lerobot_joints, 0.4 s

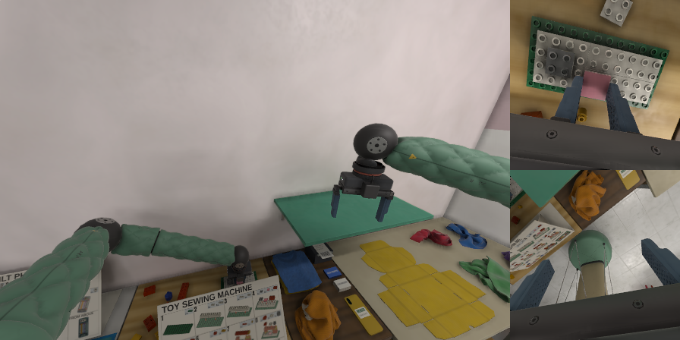R joints 94 52 -74 124 -77 105 -106, 610 -199 581, 0 0 -100, 0 -100 0, 110. L joints 74 41 -109 101 56 -64 94, 738 197 53, 19 8 -98, 37 -93 0, 31. Torso joints 854. Base. Camera 157 15 873, 92 16 -36, 17 -99 0
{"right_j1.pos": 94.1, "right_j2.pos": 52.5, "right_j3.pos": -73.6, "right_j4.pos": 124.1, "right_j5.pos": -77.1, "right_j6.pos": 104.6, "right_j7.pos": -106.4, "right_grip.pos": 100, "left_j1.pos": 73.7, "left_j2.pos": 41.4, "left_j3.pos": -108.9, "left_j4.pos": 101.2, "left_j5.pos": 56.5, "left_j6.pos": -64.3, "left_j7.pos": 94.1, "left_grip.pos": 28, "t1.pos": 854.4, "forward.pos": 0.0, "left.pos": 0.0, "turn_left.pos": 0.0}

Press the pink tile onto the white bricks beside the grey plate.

{"right_j1.pos": 94.1, "right_j2.pos": 52.5, "right_j3.pos": -73.6, "right_j4.pos": 124.1, "right_j5.pos": -77.1, "right_j6.pos": 104.6, "right_j7.pos": -106.5, "right_grip.pos": 100, "left_j1.pos": 73.1, "left_j2.pos": 41.1, "left_j3.pos": -109.0, "left_j4.pos": 100.6, "left_j5.pos": 56.1, "left_j6.pos": -63.8, "left_j7.pos": 93.7, "left_grip.pos": 16, "t1.pos": 854.4, "forward.pos": 0.0, "left.pos": 0.0, "turn_left.pos": 0.0}
